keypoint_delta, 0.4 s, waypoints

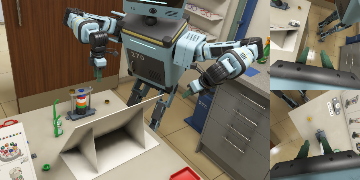R -110 696 1163, 1 100 2, 43 1 -90, 40. L 324 654 1020, -31 84 44, 81 0 58, 40. Base. Camera 888, 6 54 84, 99 -12 0

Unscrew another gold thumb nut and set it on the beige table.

R432479438555500500449501501 L500499500
